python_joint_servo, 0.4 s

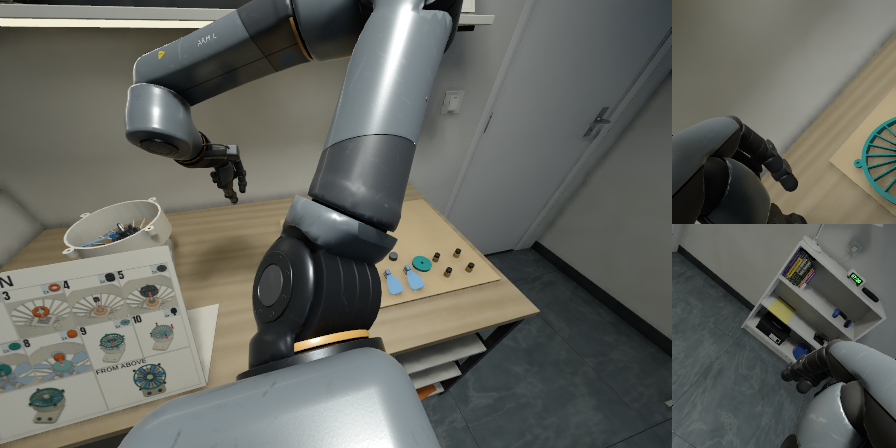R joints -66 102 83 144 83 -67 57, 435 -267 267, 0 0 -100, 100 1 0, 96, tips 17 -13 122, 29 106 123, 6 107 125, -18 107 121. L joints 138 56 63 120 -91 -70 -95, -48 580 276, 0 9 -100, -24 -97 -9, 10, tips 17 -28 124, 25 -65 125, 6 -44 75, -13 -40 67. Torso joints 589. Base. Head 76 40. Camera 71 83 554, 19 75 -64, 97 -24 0
right.servo_j([-1.149, 1.772, 1.452, 2.512, 1.457, -1.163, 0.998])
right.gripper.move(0.096)
right.move_thumb(0.017, -0.013, 0.122)
right.move_index(0.029, 0.106, 0.123)
right.move_middle(0.006, 0.107, 0.125)
right.move_ring(-0.018, 0.107, 0.121)
left.servo_j([2.406, 0.984, 1.105, 2.101, -1.588, -1.222, -1.663])
left.gripper.move(0.010)
left.move_thumb(0.017, -0.028, 0.124)
left.move_index(0.025, -0.065, 0.125)
left.move_middle(0.006, -0.044, 0.075)
left.move_ring(-0.013, -0.040, 0.067)
torso.move(0.589)
base.move(0.000, 0.000, 0.000)
head.move(1.327, 0.691)

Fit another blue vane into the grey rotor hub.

right.servo_j([-1.148, 1.771, 1.452, 2.512, 1.458, -1.162, 0.997])
right.move_index(0.029, 0.106, 0.124)
left.servo_j([2.348, 0.706, 1.319, 2.254, -1.609, -1.285, -1.751])
left.move_index(0.026, -0.065, 0.125)
left.move_middle(0.006, -0.044, 0.074)
left.move_ring(-0.013, -0.041, 0.066)
